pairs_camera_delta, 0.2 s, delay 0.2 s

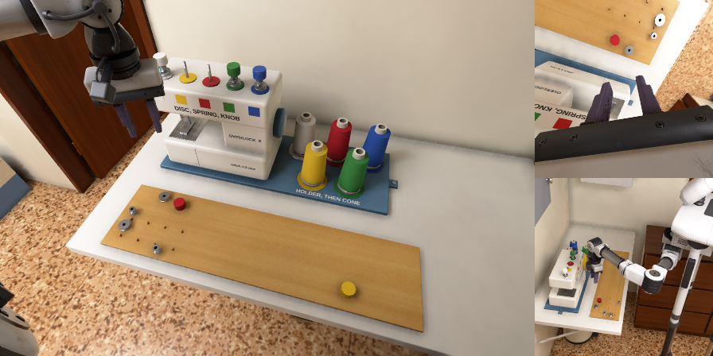R -232 -96 573, 1 65 76, -96 22 -18, 36. Base. Camera 588, -1 -65 -76

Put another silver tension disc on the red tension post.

position x=-10 y=+71 z=+73 rotation rx=-0.2 ry=-6.2 rz=-7.4 | base forward=+0 left=+0 turn_left=+0.0
